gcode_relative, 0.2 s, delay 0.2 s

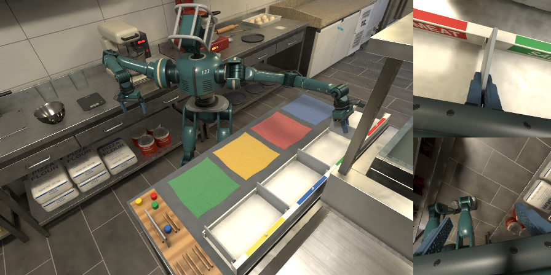R 312 -323 183, 0 0 -100, 0 -100 0, 110. L 261 800 72, 28 33 -90, 77 -64 0, 5. Base. Camera 1276 332 876, -73 -20 -65, -18 98 -9

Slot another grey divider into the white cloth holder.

T2 G91 G1 X0.1 Y0.0 Z-5.7 A0.0 B0.0 C0.0 S0.3
